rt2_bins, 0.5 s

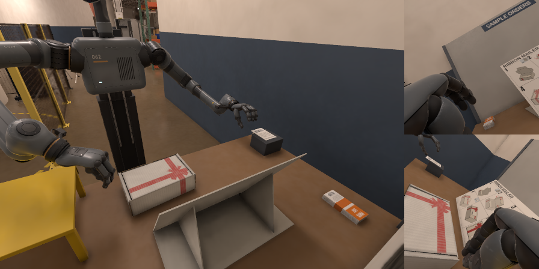R 623 -149 161, 12 23 -96, 46 85 26, 0, tips 16 39 123, 24 49 124, 6 50 124, -13 51 121. L 518 514 148, 77 -17 -62, -63 -6 -77, 59, tips 17 -9 124, 27 -84 125, 6 -85 125, -16 -85 121. Base. Camera 1132 -126 563, -74 46 -50, 52 86 2

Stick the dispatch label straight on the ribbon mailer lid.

0 128 128 128 128 128 128 255 128 127 129 128 129 128 128 128 128 128 128 128 107 201 112 152 105 134 97 128 128 128 128 128 128 128 128 128 128 128 128 128 128 128
